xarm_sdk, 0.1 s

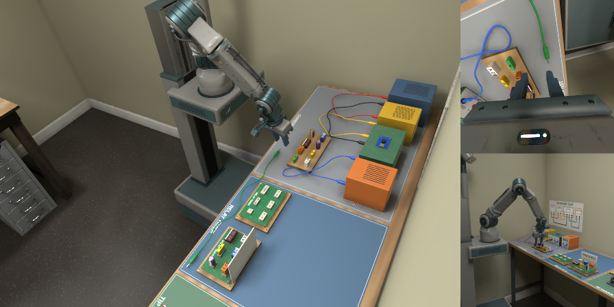R 454 -105 88, 4 26 -96, -99 14 0, 34. Camera 977 -909 948, -52 52 -68, 78 61 -13
arm.set_servo_cartesian([453.5, -104.6, 88.2, -179.8, 15.4, -97.9])
arm.set_gripper_position(266)

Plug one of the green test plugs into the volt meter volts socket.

arm.set_servo_cartesian([432.1, -112.6, 61.1, -180.2, 15.6, -89.6])
